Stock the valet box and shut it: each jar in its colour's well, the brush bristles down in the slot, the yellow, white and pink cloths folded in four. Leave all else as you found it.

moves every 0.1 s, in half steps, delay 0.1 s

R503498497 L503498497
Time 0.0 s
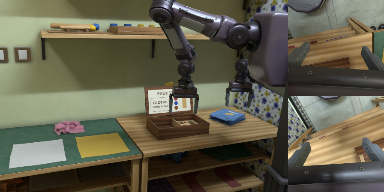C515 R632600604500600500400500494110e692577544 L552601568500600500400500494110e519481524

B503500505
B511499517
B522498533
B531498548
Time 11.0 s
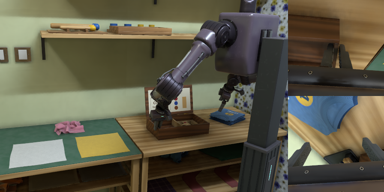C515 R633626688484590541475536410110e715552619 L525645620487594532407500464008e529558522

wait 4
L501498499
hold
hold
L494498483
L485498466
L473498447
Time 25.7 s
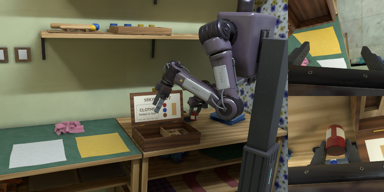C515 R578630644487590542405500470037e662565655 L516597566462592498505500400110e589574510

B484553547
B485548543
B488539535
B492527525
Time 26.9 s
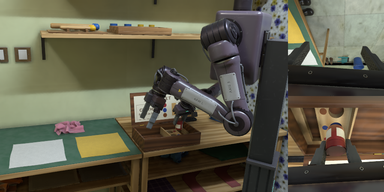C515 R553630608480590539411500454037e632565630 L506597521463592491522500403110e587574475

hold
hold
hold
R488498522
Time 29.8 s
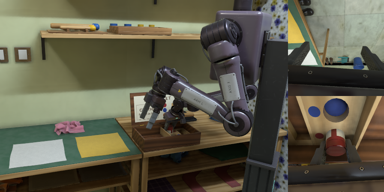C515 R543648630479590538412500453037e639576600 L506597521463592491522500403110e587574475

hold
R501498499500500500511
hold
hold
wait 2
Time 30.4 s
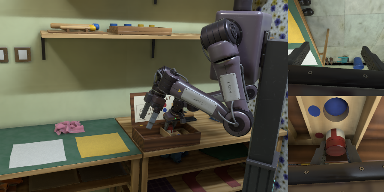C515 R543648630480590538412500453043e639576600 L506597521463592491522500403110e587574475

hold
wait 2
R503470500
R507440501500500500510
R527432509
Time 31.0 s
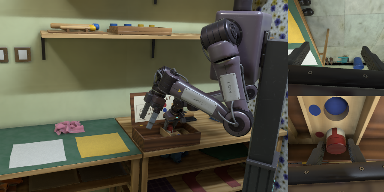C515 R543645631479590538412500453048e640576601 L506597521463592491522500403110e587574475

R553442517
R577464526500502500500
R593486533
R599498535
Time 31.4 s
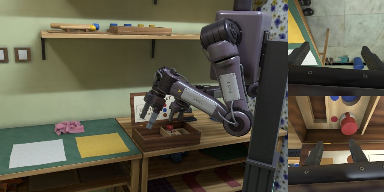C515 R553634634480590538412500453058e651572603 L506597521463592491522500403110e587574475

R599500535
R599498535500502500500
R597498537e544466424
R595498543
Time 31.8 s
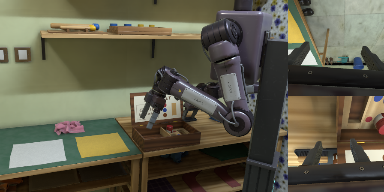C515 R575633642480590538411500454058e667565586 L506597521463592491522500403110e587574475

R586498551
R554500571501502499500
R515500589
R479498598500502500500
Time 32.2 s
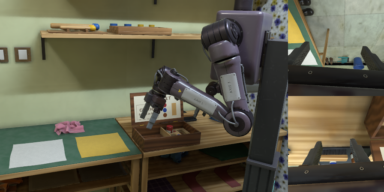C515 R592633654481590539411500455058e668563574 L506597521463592492522500403110e587574475

R462500596
R457498595
R457498595
R459496593
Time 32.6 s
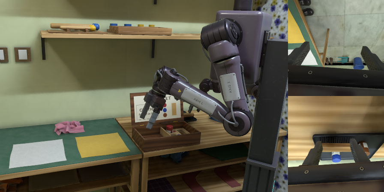C515 R586633676481590539410500456058e653573586 L506597521463592491522500403110e587574475

R460496592501502501500
R457498592
R460498589500502500500
R467496576
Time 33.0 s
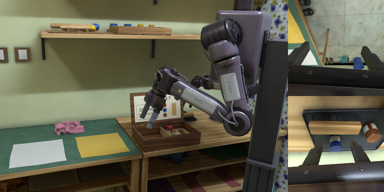C515 R576634696481590539410499456058e639575604 L506597521463592492522500403110e587574475

R476496554
R487496526
hold
R501496496
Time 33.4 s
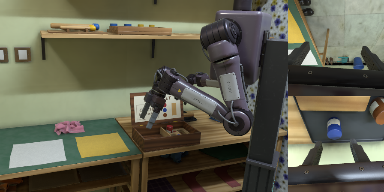C515 R571634709481590538410500457058e631573615 L506597521463592491522500403110e587574475

hold
hold
hold
hold
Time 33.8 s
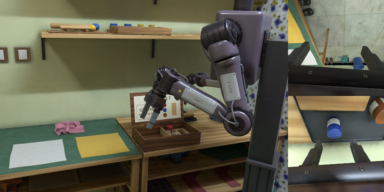C515 R570633709481590539410500457058e631573615 L506597521463592491522500403110e587574475

R498498496
hold
hold
hold
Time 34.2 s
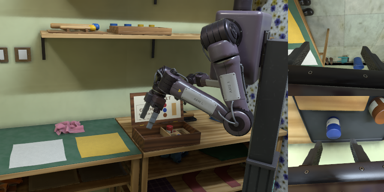C515 R570633709481590539410500457058e631573615 L506597521463592491522500403110e587574475

R502520504501500499493
R502542513
R500552517
R496550518
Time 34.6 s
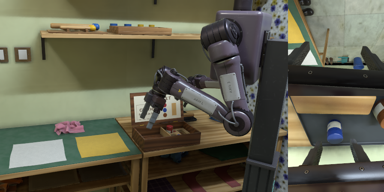C515 R570640711482590539410500457058e631573617 L506597521463592491522500403110e587574475

R495546517
R495536514
R496518507
hold
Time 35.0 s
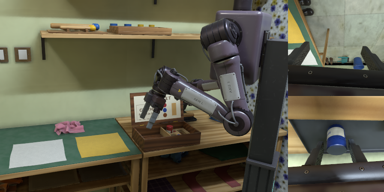C515 R569649715482590539410500457051e626571622 L506597521463592491522500403110e587574475

hold
R501496496500500500482
hold
hold
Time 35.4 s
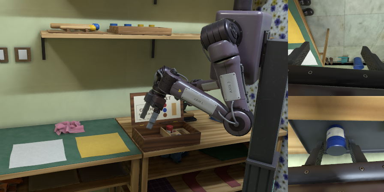C515 R569649715482590539410501457051e626570623 L506597521463592491522500403110e587574475

hold
hold
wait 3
R500468497
R501434496
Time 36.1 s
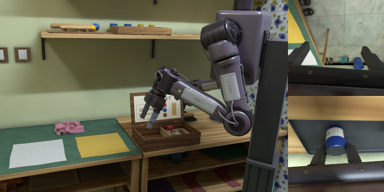C515 R569649715482590539410500457037e626570623 L506597521463592491522500403110e587574475

R505410489
R511406474e523510475
R523428447
R534458420
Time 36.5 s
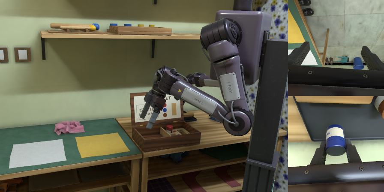C515 R570633713482590539410501457037e630572618 L506597521463592491522500403110e587574475

R541482404
R542494400
R544500398
R544500398
